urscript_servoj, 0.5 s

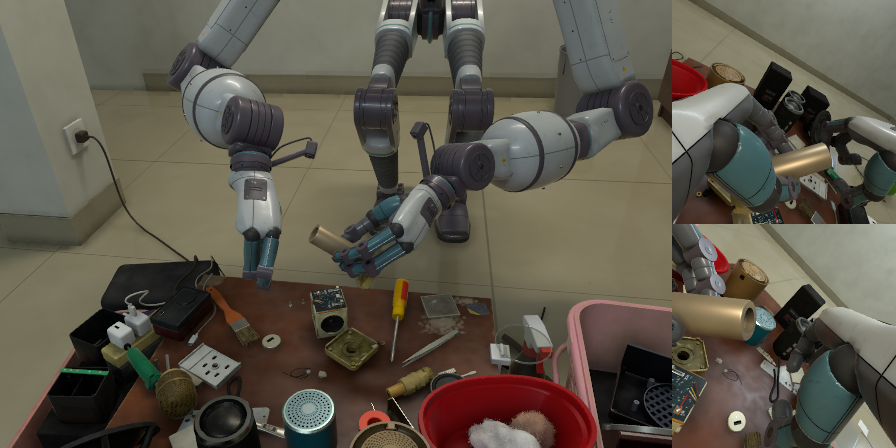R joints 61 41 -33 110 18 -56 25, 787 -221 137, 19 -6 -98, 94 28 17, 23, tips 24 28 133, 25 89 135, 9 54 93. L joints 57 26 -45 107 6 -28 95, 734 -96 167, 19 -87 -45, -98 -21 0, 24, tips 22 -34 153, 30 -80 154, 7 -77 154. Torso joints 90. Camera 1415 37 648, -83 -18 -53, -18 98 -4
servoj([1.0581, 0.7157, -0.5721, 1.9178, 0.3120, -0.9838, 0.4425]) # right
rq_move(206) # right
set_thumb([0.024, 0.028, 0.133]) # right
set_index([0.025, 0.089, 0.135]) # right
set_middle([0.009, 0.054, 0.093]) # right
servoj([1.0031, 0.4539, -0.7853, 1.8639, 0.1109, -0.4925, 1.6555]) # left
rq_move(203) # left
set_thumb([0.022, -0.034, 0.153]) # left
set_index([0.030, -0.080, 0.154]) # left
set_middle([0.007, -0.077, 0.154]) # left
set_torso([0.090])

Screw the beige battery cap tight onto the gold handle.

servoj([1.0850, 0.6280, -0.6032, 1.6728, 0.4135, -0.9587, 0.4428]) # right
rq_move(205) # right
set_thumb([0.025, 0.028, 0.134]) # right
servoj([1.0010, 0.4545, -0.7843, 1.8655, 0.1107, -0.4916, 1.6553]) # left
rq_move(234) # left
set_thumb([0.026, -0.070, 0.140]) # left
set_index([0.029, -0.058, 0.145]) # left
set_middle([0.007, -0.063, 0.147]) # left
